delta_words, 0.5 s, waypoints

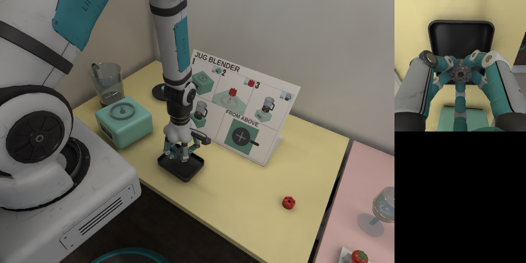R -33 651 558, 0 100 0, -100 0 0, 28, tips 0 -22 146, 22 -7 146, 13 19 146, -13 18 146, -21 -6 145. Base. Camera 718, 2 70 71, 100 -3 0

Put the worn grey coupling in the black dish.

R down 34 away 1 close 15t500524486i472512481m481472477r520472477l531510477
